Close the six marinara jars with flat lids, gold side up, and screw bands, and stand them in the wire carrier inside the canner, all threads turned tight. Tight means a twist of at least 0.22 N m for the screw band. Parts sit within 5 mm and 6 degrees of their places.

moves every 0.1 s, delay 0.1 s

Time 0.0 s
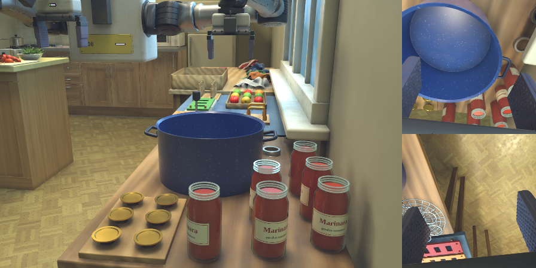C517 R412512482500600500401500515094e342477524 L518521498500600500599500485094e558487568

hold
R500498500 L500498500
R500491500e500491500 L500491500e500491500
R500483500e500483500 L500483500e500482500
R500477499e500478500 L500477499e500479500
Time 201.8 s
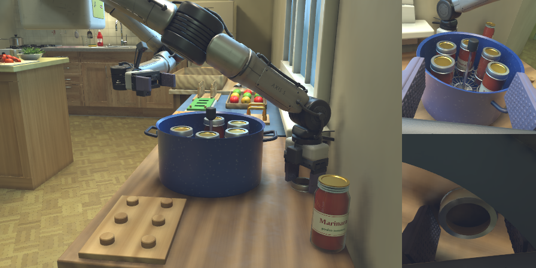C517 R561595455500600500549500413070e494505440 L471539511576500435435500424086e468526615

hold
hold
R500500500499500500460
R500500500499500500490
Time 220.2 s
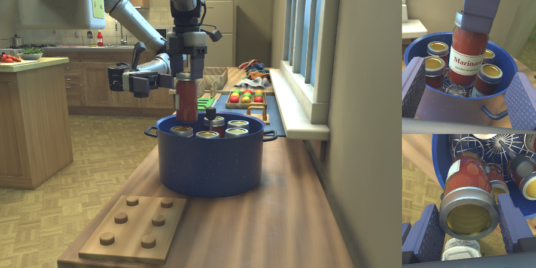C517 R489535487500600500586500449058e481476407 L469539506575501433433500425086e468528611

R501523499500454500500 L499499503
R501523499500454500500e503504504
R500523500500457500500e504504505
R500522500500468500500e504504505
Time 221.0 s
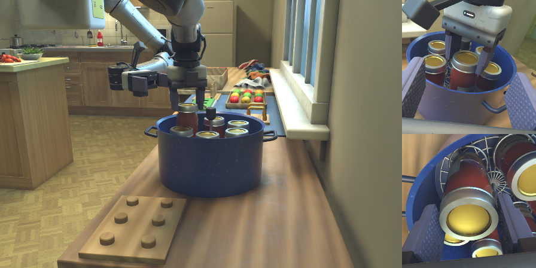C517 R489555487500600500595500532058e483482410 L469539507574501433433500426086e468527612

R500508500
R500505500
hold
hold
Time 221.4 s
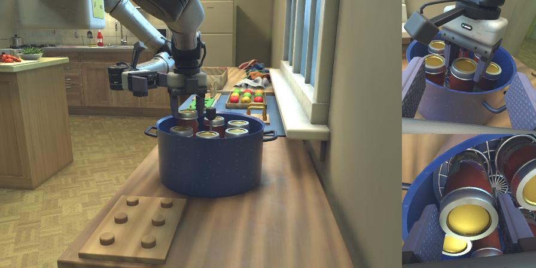C517 R489558487500600500595500532058e483483410 L469539507574500433433500426086e468527612

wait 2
R500505500500500499500
R500512500
R499514500500500499500
R499510500
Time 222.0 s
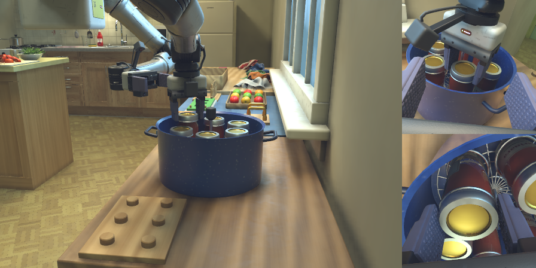C517 R489562487501600500595499532058e483486411 L469539507574501433433500426086e468527612

R500506500500500499500
R500504500501500499510
R500502500
R500501500500500500500
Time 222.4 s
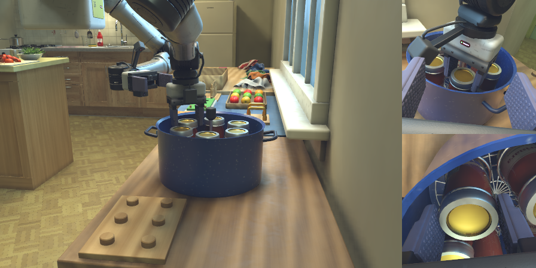C517 R489565487502600501595498532058e482487411 L469539507574500433433500426086e468527612

hold
hold
hold
R500497499
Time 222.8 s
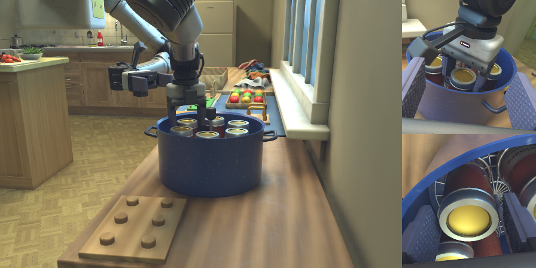C517 R489565487502600500595498532068e482487411 L469539507574501433433500426086e468527612

R500487500 L500500500
R500474500
R500461499
R500451499500500500520
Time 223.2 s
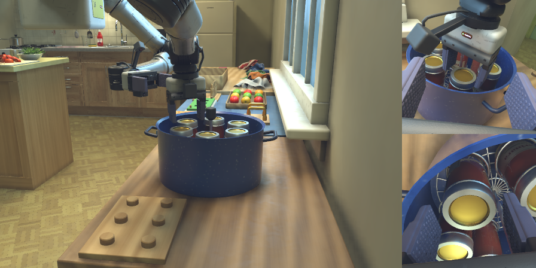C517 R489557487502600500595498532068e482482409 L469539507574500433433500426086e468527612

R501448500e501470494
R500450500e501470496
R500459500e499479496
R500471500
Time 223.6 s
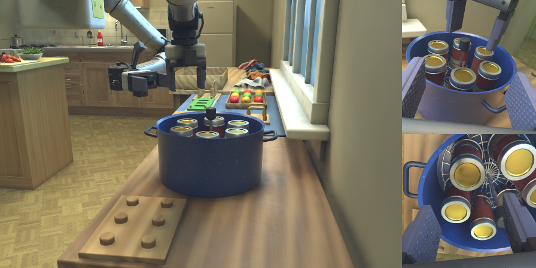C517 R489535487503600500595497532073e482471406 L469539507574500433433500426086e468527612

R500485500
hold
hold
hold
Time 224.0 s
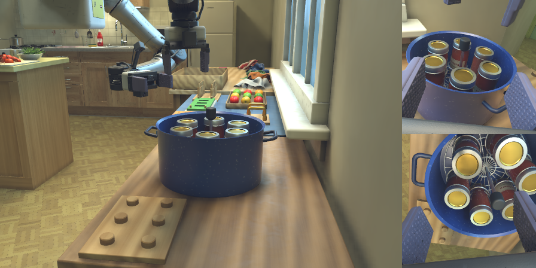C517 R489529487502600500595498532088e481469406 L469539507574501433433500426086e468527612

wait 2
R513500490500500501464
R526500480
R535501473
R536505472499500501500
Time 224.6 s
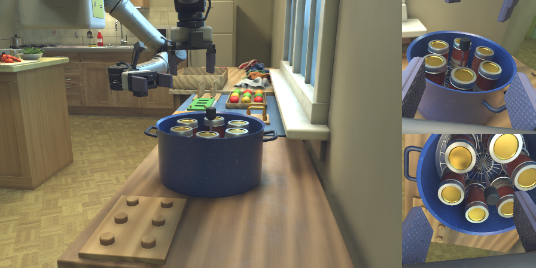C517 R496530481501600500595499532085e476468402 L469539507574500433433500426086e468527612

R524517481
R510529492
R502535499500500500500
R500533501e505511505
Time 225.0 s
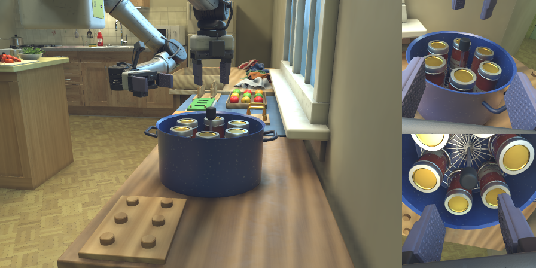C517 R505541474500600500595500532052e475472401 L469539507574501433433500426086e468527612

R500520500500500500500
hold
hold
hold
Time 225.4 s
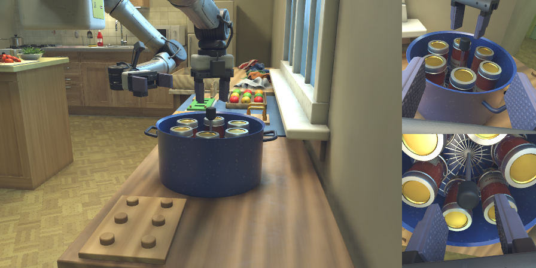C517 R505546474500600500595500532052e476473402 L469539507574500433433500426086e468527612

R499511502
R498523503
R499525502
R500520501
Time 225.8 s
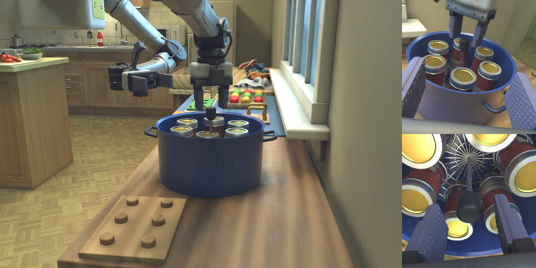C517 R504553475500600500595500532052e478477404 L469539507574501433433500426086e468527612

R500514500
R500509500
R500505500
hold
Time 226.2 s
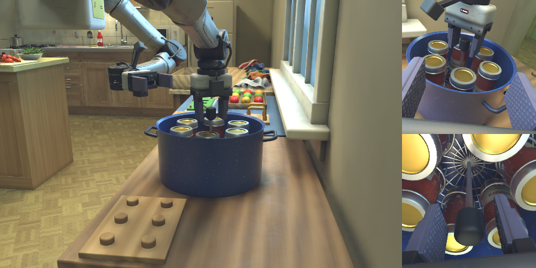C517 R504558475500600500595500532052e478479405 L469539507574501433433500426086e468527612

hold
R500499500500500500460
R500500500500500500460
R500500500500500500460
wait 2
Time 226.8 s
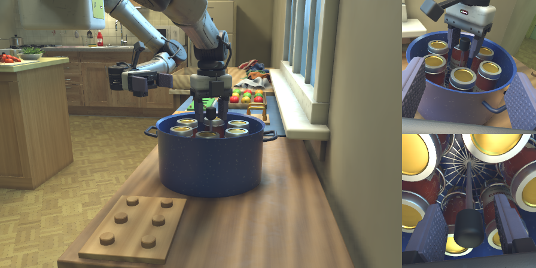C517 R504558475500600500595500532045e478479405 L469539507574500433433500426086e468527612

R500500500500500500460
R500500500500500500465
hold
hold
